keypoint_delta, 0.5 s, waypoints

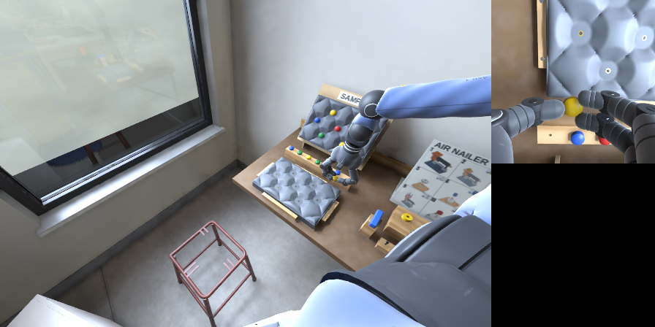R 384 671 581, -3 100 4, -72 -5 69, 14, tips 0 -22 158, 15 15 161, -15 13 160. Base. Head -25 44. Camera 766, 0 70 71, 100 0 0

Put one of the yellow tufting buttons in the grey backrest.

R366502441490498508509500489t500507497i500492495m500492496 B500500500
